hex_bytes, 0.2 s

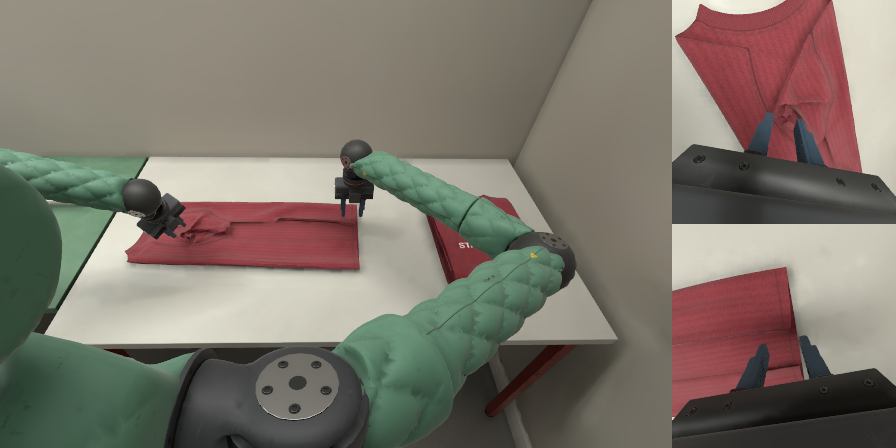R 67 754 786, 0 100 0, 100 0 2, 44. L -441 740 691, 0 92 40, 56 -33 76, 30. Base. Camera 1625, 2 72 70, 100 -2 0

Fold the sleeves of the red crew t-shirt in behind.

75E7DC78B8008008009AB7D48407828E575789FBAB800800800
